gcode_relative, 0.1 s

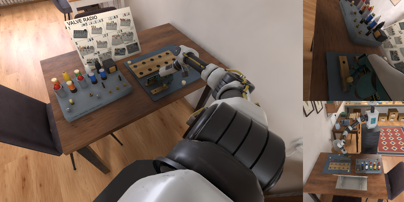R 383 -575 47, 0 0 -100, 82 58 0, 25, tips 15 27 124, 23 67 125, 6 67 125, -10 41 66, -22 39 59. Base. Head -49 53. Camera 54 -63 698, 38 -45 -81, -75 -66 2

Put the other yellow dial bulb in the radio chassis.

G91 G1 X0.1 Y0.2 Z-0.7 A0.0 B0.0 C0.0 S24.5
